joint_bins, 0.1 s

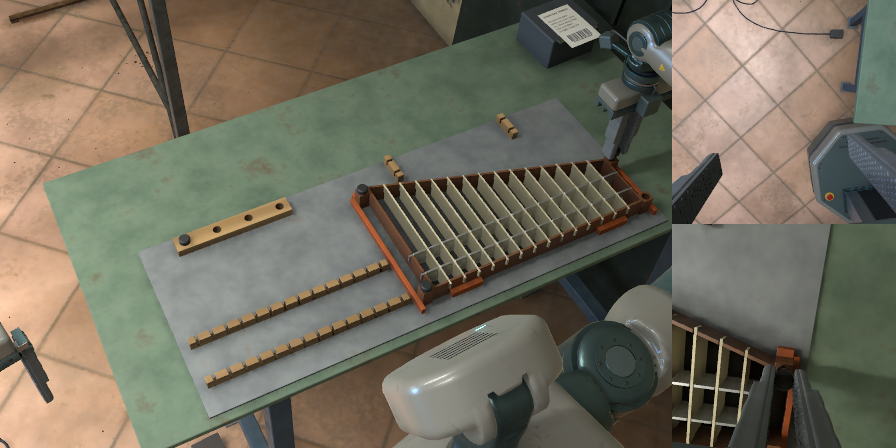R joints 107 92 -102 83 -91 95 3, 418 -753 71, 0 0 -100, -21 -98 0, 18. L joints 129 60 -110 112 -67 97 -131, 505 363 239, 0 0 -100, 0 -100 0, 128. Torso joints 630. Base. Camera -139 324 1257, 49 -38 -79, -61 -79 0

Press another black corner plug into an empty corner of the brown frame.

128 128 128 128 128 128 128 1 128 128 128 128 128 128 128 255 128 128 128 128
